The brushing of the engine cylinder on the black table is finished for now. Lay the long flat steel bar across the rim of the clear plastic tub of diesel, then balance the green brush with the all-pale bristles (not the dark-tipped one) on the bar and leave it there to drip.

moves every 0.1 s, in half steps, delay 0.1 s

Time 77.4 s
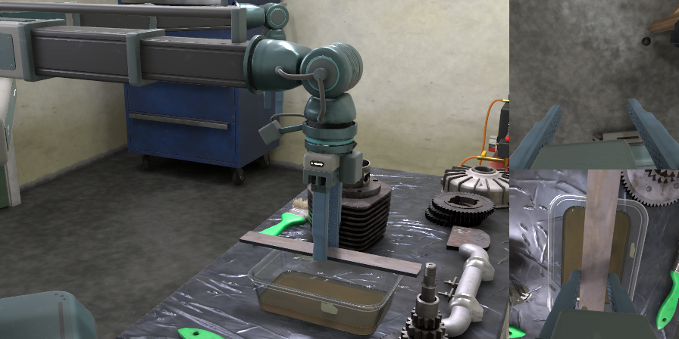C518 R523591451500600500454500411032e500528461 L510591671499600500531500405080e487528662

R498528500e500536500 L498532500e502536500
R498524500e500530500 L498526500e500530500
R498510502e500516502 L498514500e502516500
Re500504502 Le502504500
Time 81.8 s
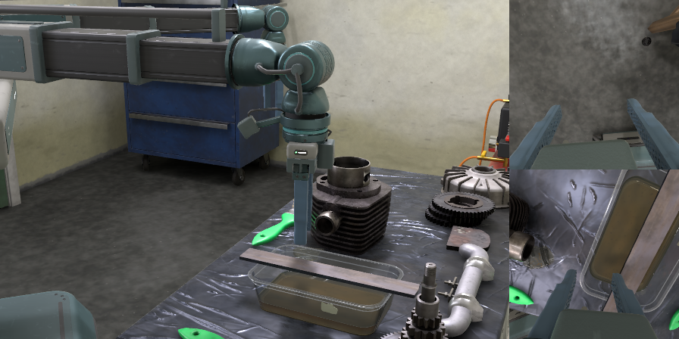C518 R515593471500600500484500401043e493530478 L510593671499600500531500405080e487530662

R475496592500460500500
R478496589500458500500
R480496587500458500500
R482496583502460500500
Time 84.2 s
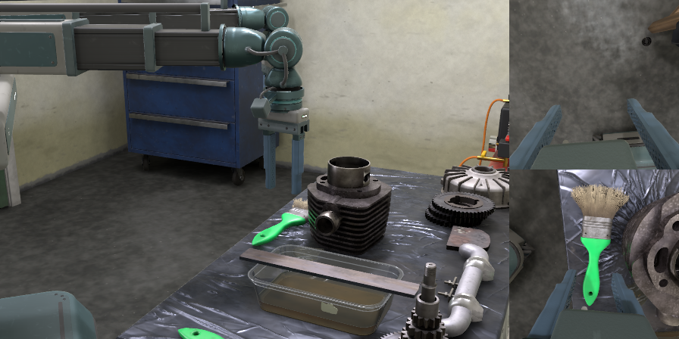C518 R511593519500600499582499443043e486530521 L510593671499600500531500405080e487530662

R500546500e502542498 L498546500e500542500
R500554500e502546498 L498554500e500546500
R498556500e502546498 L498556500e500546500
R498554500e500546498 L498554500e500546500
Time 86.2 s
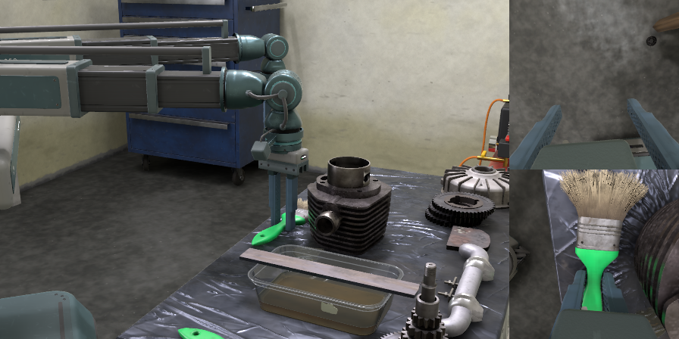C518 R511611519500600499582500443021e486548521 L510611671499600500531500405080e487548662

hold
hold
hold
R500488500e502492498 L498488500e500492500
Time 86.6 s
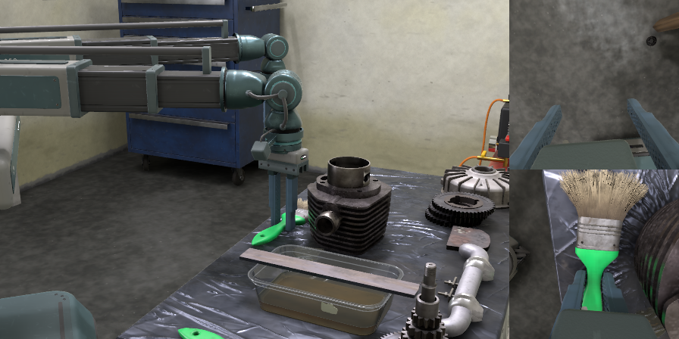C518 R511611519500600499582500443021e486548521 L510611671499600500531500405080e487548662

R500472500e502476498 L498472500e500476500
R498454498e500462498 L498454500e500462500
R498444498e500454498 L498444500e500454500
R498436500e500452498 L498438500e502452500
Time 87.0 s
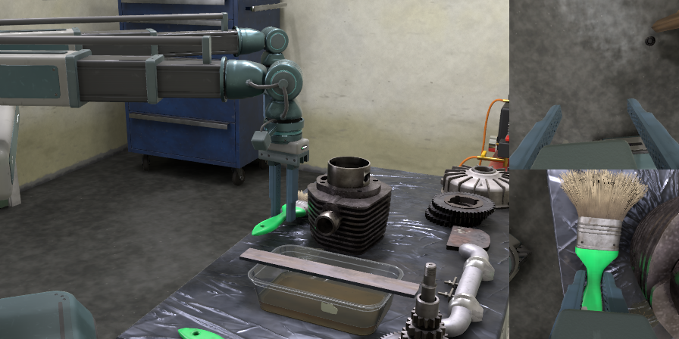C518 R511605519500600499582500443022e486543521 L510605671499600500531500405080e487543662

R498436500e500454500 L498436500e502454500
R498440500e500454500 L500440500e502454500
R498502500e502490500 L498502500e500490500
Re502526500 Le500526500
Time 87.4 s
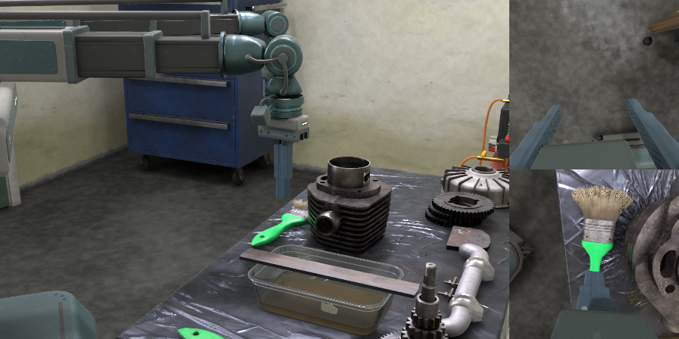C518 R511595519500600499582500443000e486533521 L510595671499600500531500405080e487533662

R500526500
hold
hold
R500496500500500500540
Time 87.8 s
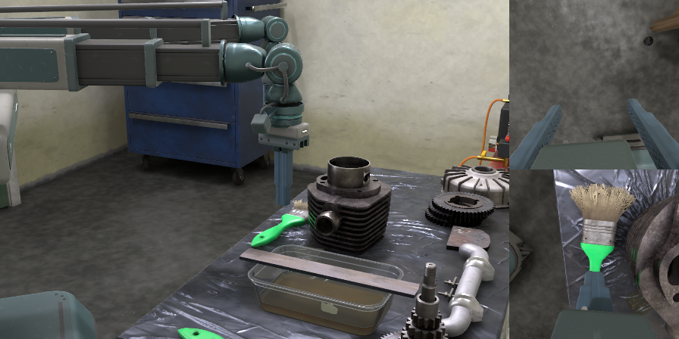C518 R511599519500600499582500443000e486536521 L510599671499600500531500405080e487536662

R502496500502502500540
R500496500502502500540
R498496500500500500540
R498496500500500500528
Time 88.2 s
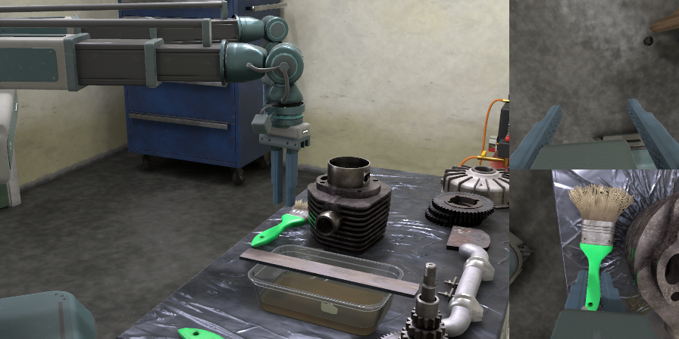C518 R511599519500600500581500442022e486536520 L510599671499600500531500405080e487536662

hold
hold
hold
hold
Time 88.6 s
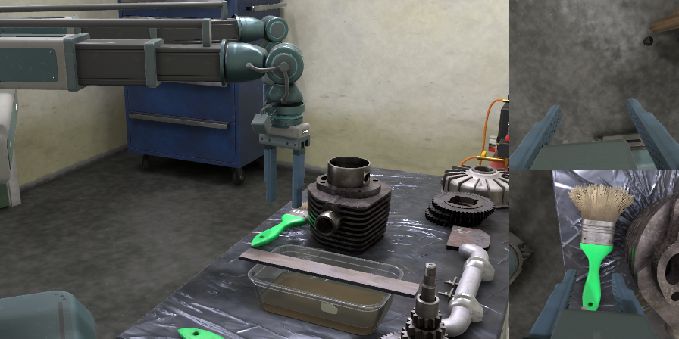C518 R511599519500600500581500442043e486536520 L510599671499600500531500405080e487536662

R500498500 L500498500
R500508500e500512502 L500508500e502512500
R498524500e500528502 L498524500e502528500
R498540500e500540502 L498540500e500540500
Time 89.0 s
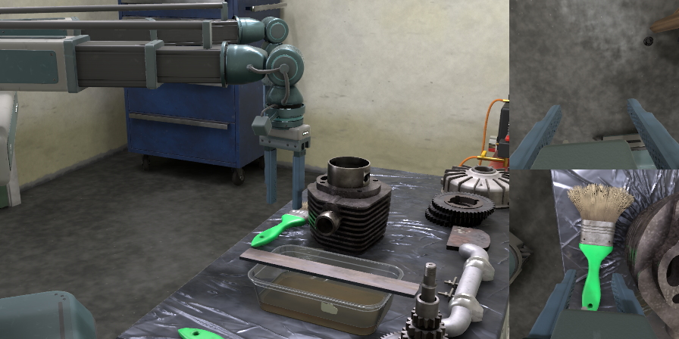C518 R511601519500600500581500442043e486537520 L510601671499600500531500405080e487537662

R498546500e500546502 L498546500e500546500
R500542500e500546502 L500542500e502546500
R498530500e500534502 L498530500e502534500
R498512500
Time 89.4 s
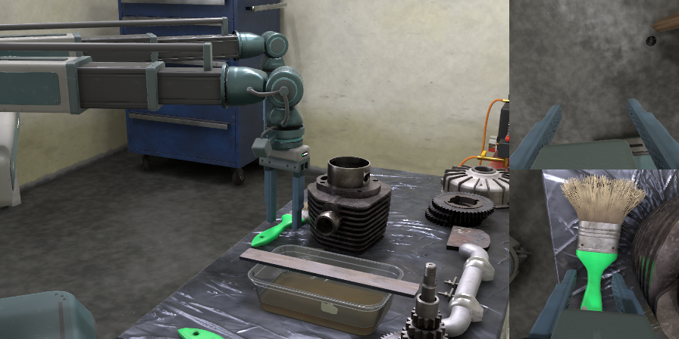C518 R511610519500600500581500442043e486546520 L510610671499600500531500405080e487546662

L498498500
hold
hold
R500496500500500500460
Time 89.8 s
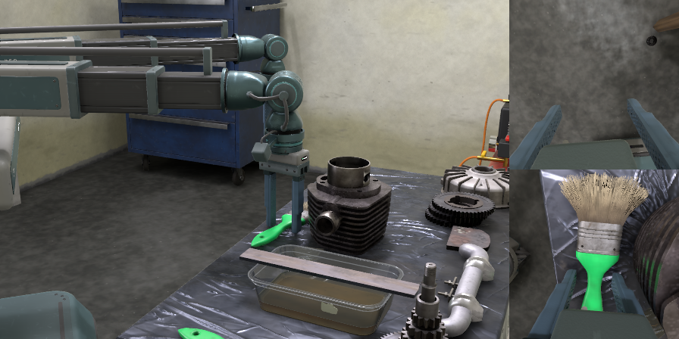C518 R511611519500600500581500442043e486548520 L510611671499600500531500405080e487548662

R500498500500500500460
R498498500500500500460
hold
hold
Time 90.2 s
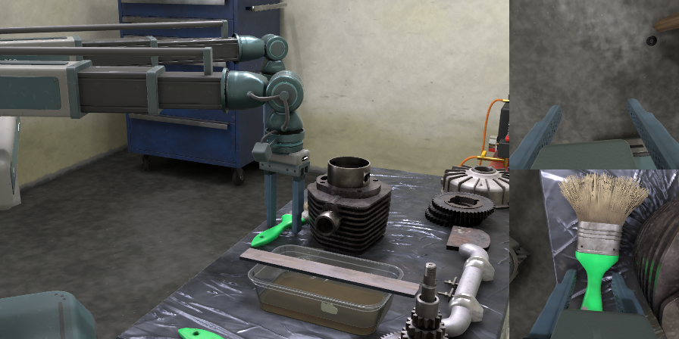C518 R511611519500600500581500442036e486548520 L510611671499600500531500405080e487548662

R500498500500500500471
hold
hold
hold
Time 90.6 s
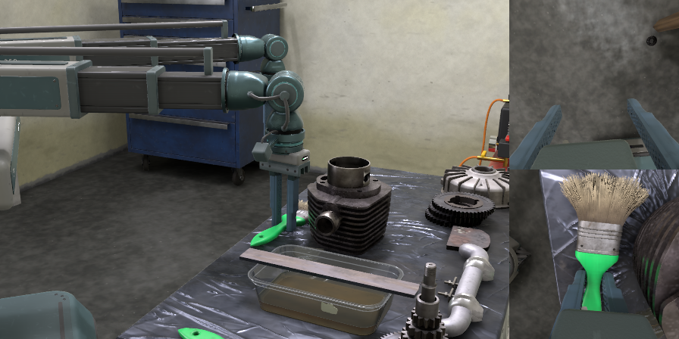C518 R511611519500600500581500442020e487548520 L510611671499600500531500405080e487548662

hold
hold
R498496500
R498486500e498490502 L500486500e502490500
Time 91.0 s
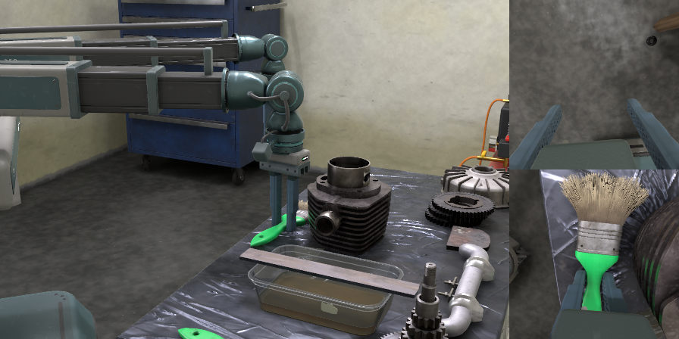C518 R511611519500600500581500442020e487548520 L510611671499600500531500405080e487548662

R498470500e498472502 L500470500e502472500
R498452500e500460502 L498452500e500460500
R498440500e500454502 L498440500e500454500
R498438500e500454502 L498438500e500454500
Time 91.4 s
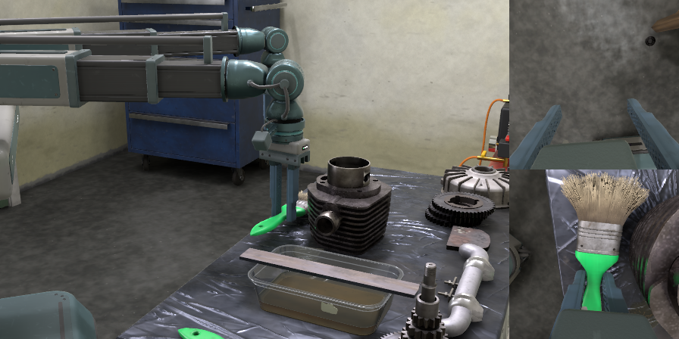C518 R511605519500600500581500442020e486543521 L510605671499600500531500405080e487543662

R500438500e500454502 L498438500e500454500
R500440500e500454500 L498440500e500454500
R498450500e500454500 L498452500e502454500
R498470500e498474500 L498470500e502474500
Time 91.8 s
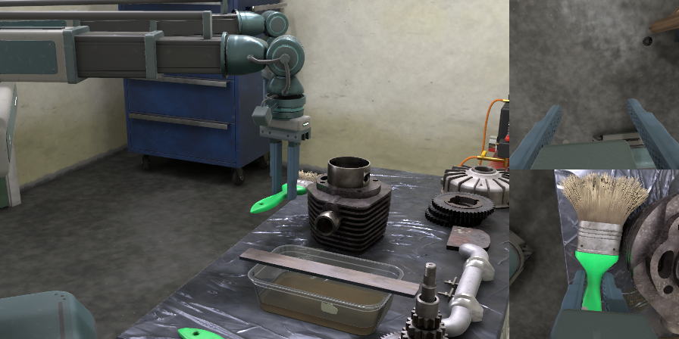C518 R511595519500600500581500442020e487533521 L510595671499600500531500405080e487533662

hold
hold
hold
hold
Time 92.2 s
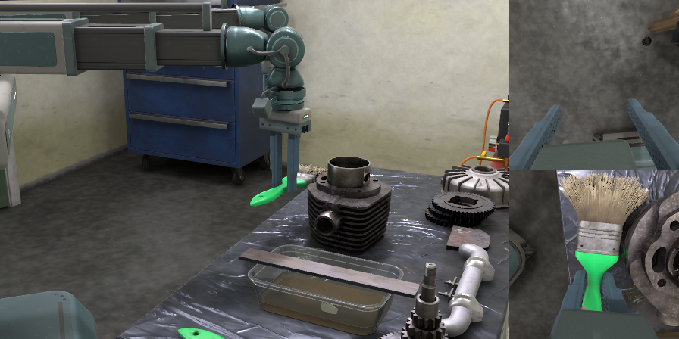C518 R511593519500600500581500442020e487530521 L510593671499600500531500405080e487530662

R472496499500508498500
R445496498500518498500
R423494493500528500500
R416496488500534500500
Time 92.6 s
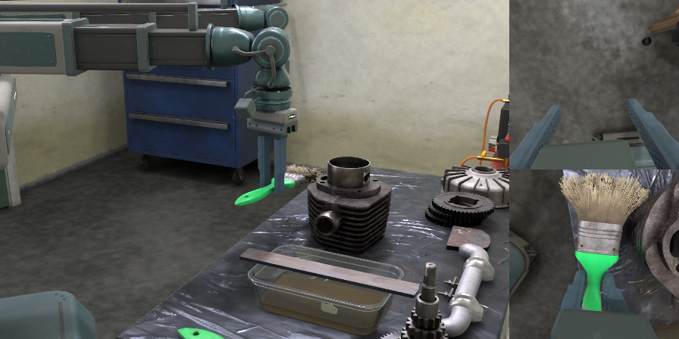C518 R504593519501600500576500435020e481530521 L510593671499600500531500405080e487530662

R417496480500536500500 L500496500
R426496471500538500500
R439496461500538500500
R450496456500536500500
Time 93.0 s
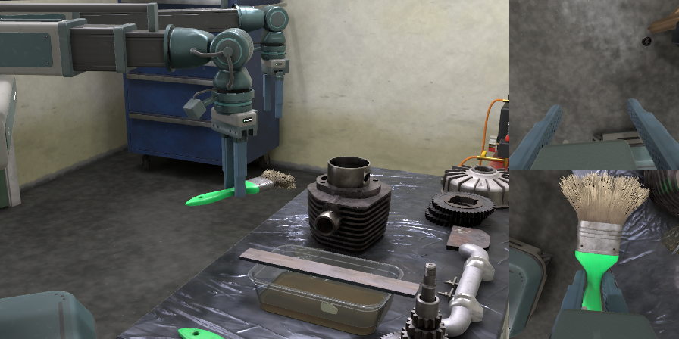C518 R488593514500600500556500417020e465530517 L510593671499600500531500405080e487530663

R462496448500536500500
R471496443500536500500
R485496439500536500500
R494496434498538500500
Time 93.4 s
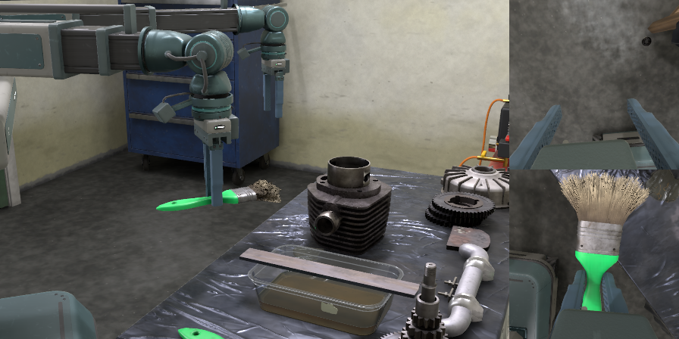C518 R481593503501600500533500405020e457530509 L510593671499600500531500405080e487530663

R506496429498538500500
R516496428500536500500
R527496424500536500500
R539496421500538500500
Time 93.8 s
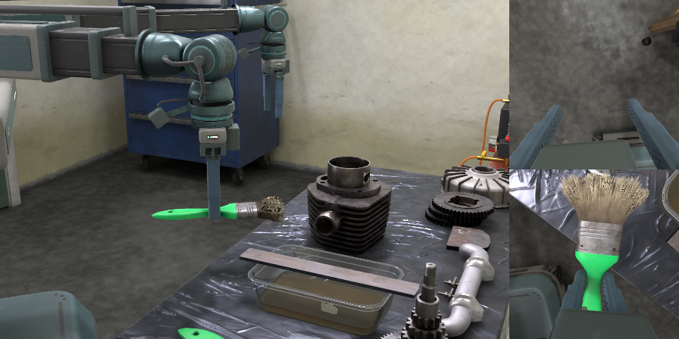C518 R483593488500600500506500400020e459530498 L510593671499600500531500405080e487530663

R551496419500538500500
R559496420498536498500
R567496421498534498500
R572496427500532500500
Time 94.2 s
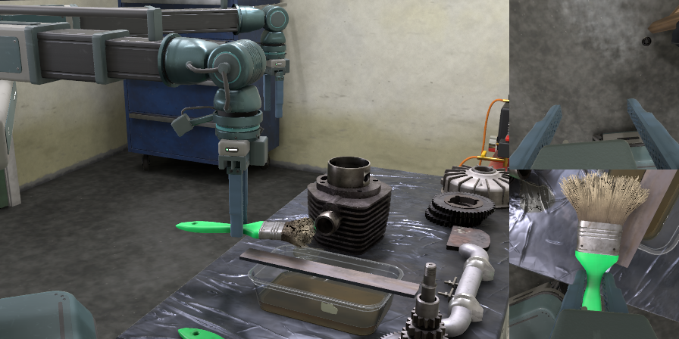C518 R494593471500600500479500402020e470530483 L510593671499600500531500405080e487530663

R573496435500530500500
R566496448500526498500
R552494460498520498500 L498496500
R535496474500512498500
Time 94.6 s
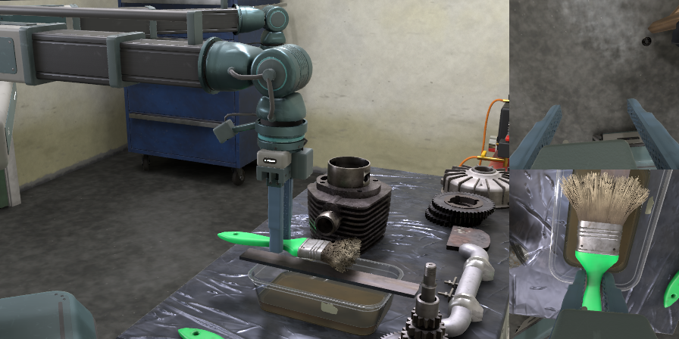C518 R509593458500600500459500409020e485530470 L510593671499600500531500405080e487530662

R517494488500506500500
hold
hold
hold
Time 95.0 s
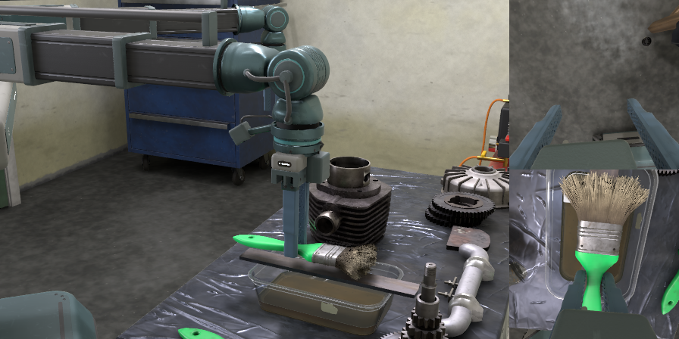C518 R513593456500600500456500410020e490530466 L510593671499600500531500405080e487530662

hold
R498496500 L498498500
R498498500
R498500500 L498502500
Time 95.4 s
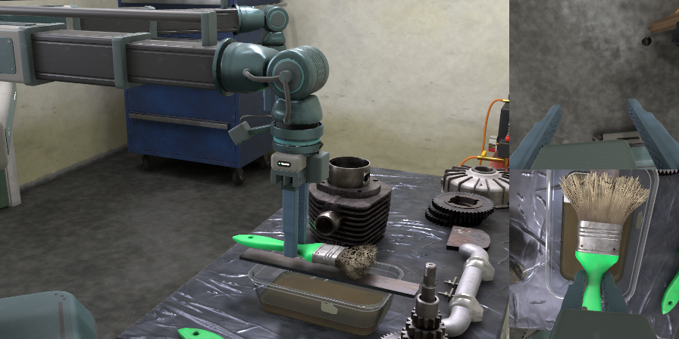C518 R513593456500600500456500410020e490530466 L510593671499600500531500405080e487530662

R498502502 L498504500
R498504502 L498504500
R498504500 L498504500
R500504500 L498506500
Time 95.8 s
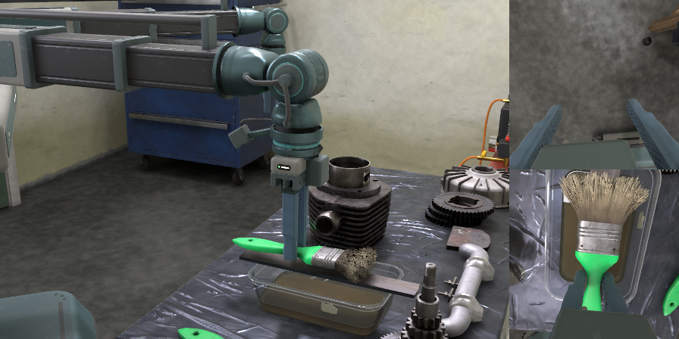C518 R513594456500600500456500410020e490531467 L510594671499600500531500405080e487531662

R500506500 L498506502
R498506500 L500508502
R498506500 L500508500
R498506500 L498506500
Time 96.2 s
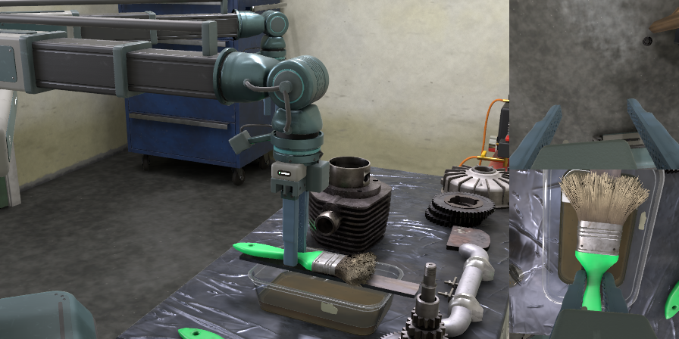C518 R513596456500600500456500410020e490533466 L510596671499600500531500405080e487533663

R498504500 L498506500
R498504500 L498504500
R500498500 L500498500
hold
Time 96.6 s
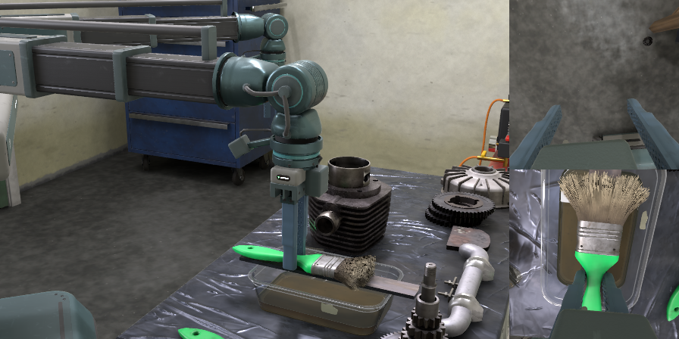C518 R513598456500600500456500410021e490535466 L510598671499600500531500405080e487535662

hold
R498496500
hold
hold
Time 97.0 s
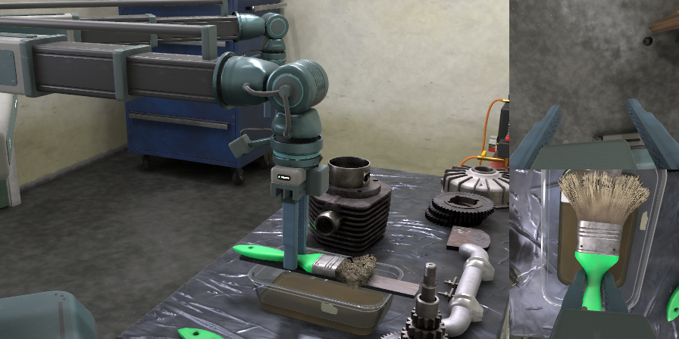C518 R513597456500600500456500410020e490534466 L510597671499600500531500405080e487534662

hold
hold
hold
hold
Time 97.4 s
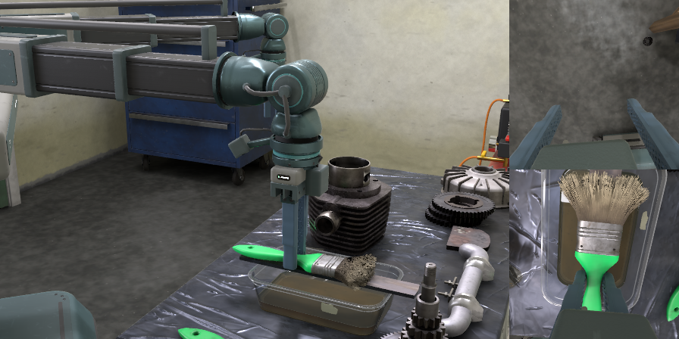C518 R513597456500600500456500410020e490534466 L510597671499600500531500405080e487534662

R500498500500500500540
R500498500500500500540
R500498500500500500540
R498498500500500500540
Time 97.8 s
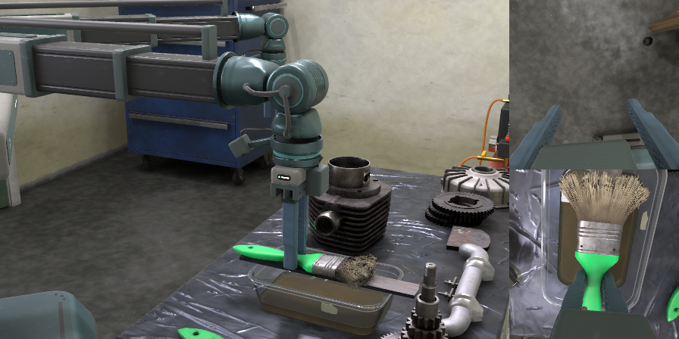C518 R513597456500600500456500410020e490534466 L510597671499600500531500405080e487534662

R498496500500500500540
R498496500500500500540
hold
hold
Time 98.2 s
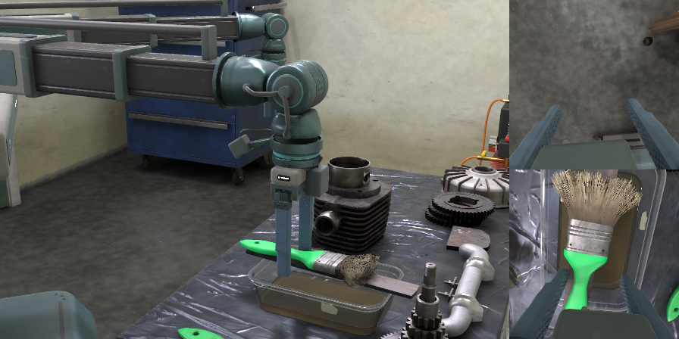C518 R513597456500600501456501410072e490534466 L510597671499600500531500405080e487534662

hold
hold
hold
hold
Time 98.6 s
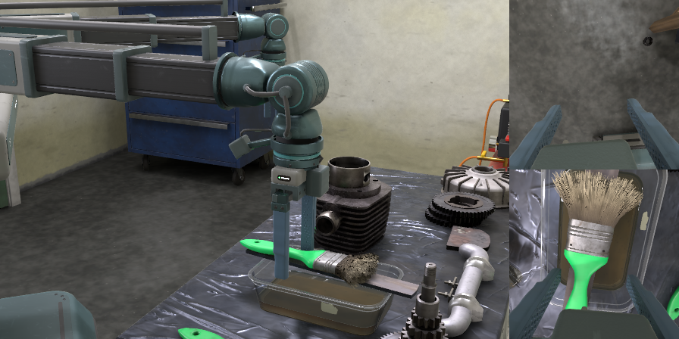C518 R513597456500600501456501410080e490535466 L510597671499600500531500405080e487535662

R498492500 L498494500
R498482500e500486502 L498484500e500486500
R498468500e500472502 L498468500e500472500
R498452500e500460502 L498452500e500460500
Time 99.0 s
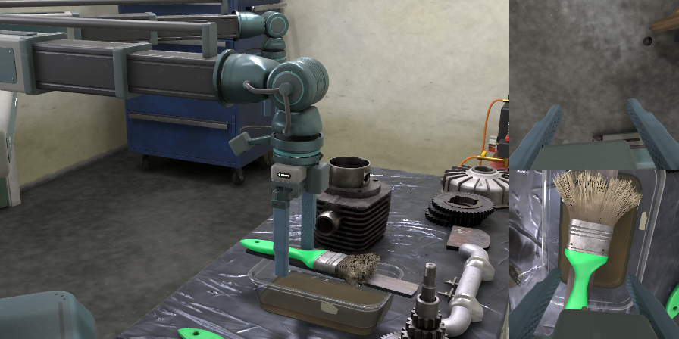C518 R513596456500600501456500410080e490533466 L510596671499600500531500405080e487533662

R498440500e500454502 L498440500e500454500
R498436500e500454502 L498436500e500454500
R498438500e500454502 L498438500e500454500
R498436500e500454502 L498438502e500454500
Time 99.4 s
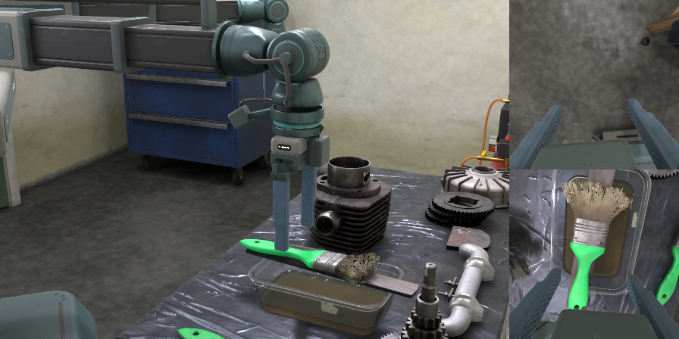C518 R513586456500600501456500410080e490524466 L510586671499600500531500405080e487524662

R500436500e500454502 L498438502e500454502
R500438500e500454502 L498438500e500454500
R498442500e500456502 L498442500e500456500
R498452500e500456502 L498452500e502456500
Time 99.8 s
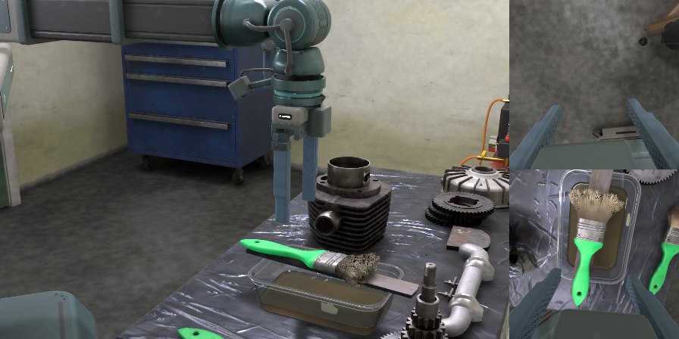C518 R513576456500600501456500410080e490514466 L510576671499600500531500405080e487514662

R498468500e500472502 L498470500e502472500
L498488500
hold
hold
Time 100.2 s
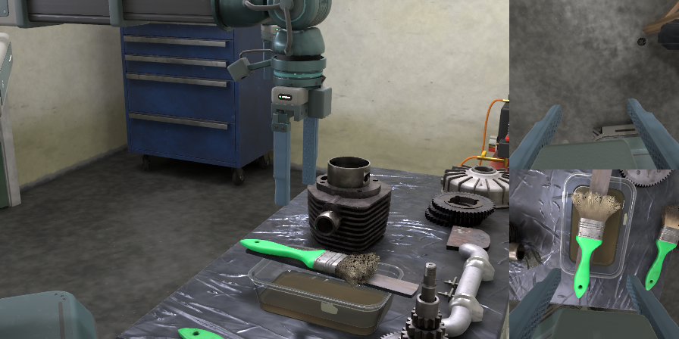C518 R513571456500600501456500410080e490508466 L510571671499600500531500405080e487508662

hold
hold
hold
R498496502
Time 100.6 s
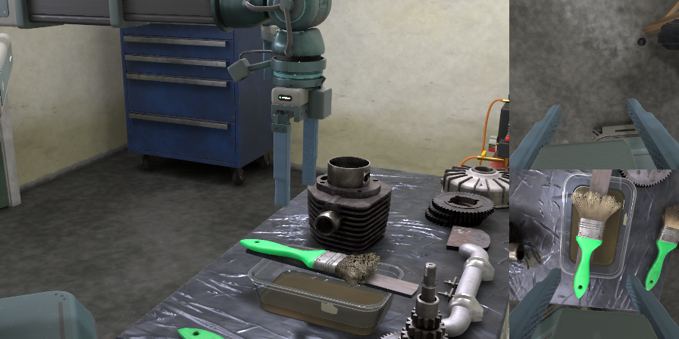C518 R513571456500600501456500410080e490508466 L510571671499600500531500405080e487508662

hold
hold
R498496500
hold
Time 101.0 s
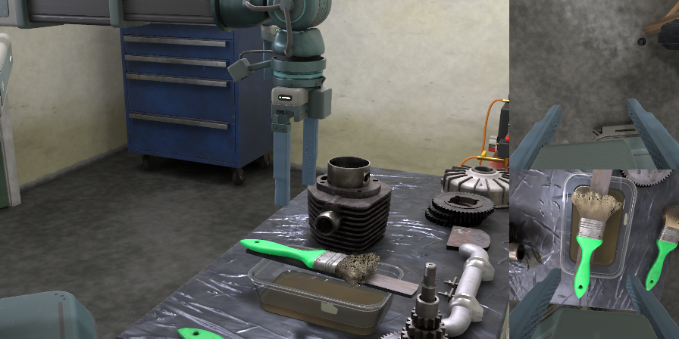C518 R513571456500600501456500410080e490508466 L510571671499600500531500405080e487508662

hold
hold
hold
hold
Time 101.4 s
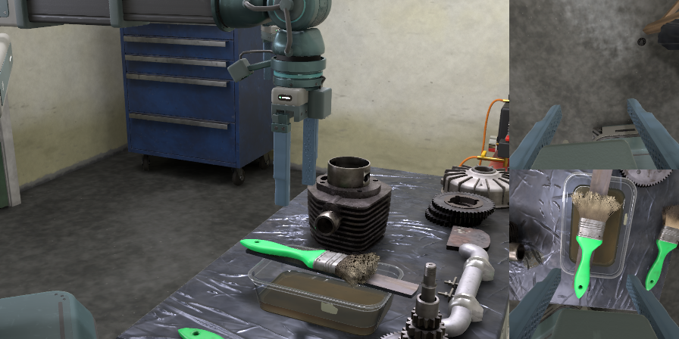C518 R513571456500600501456500410080e490508466 L510571671499600500531500405080e487508662

hold
hold
hold
hold
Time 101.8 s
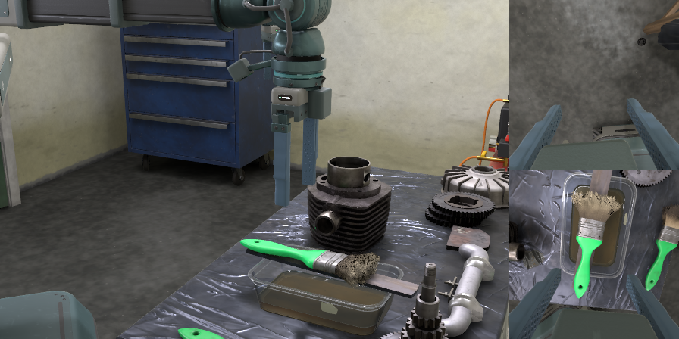C518 R513571456500600501456500410080e490508466 L510571671499600500531500405080e487508662

done
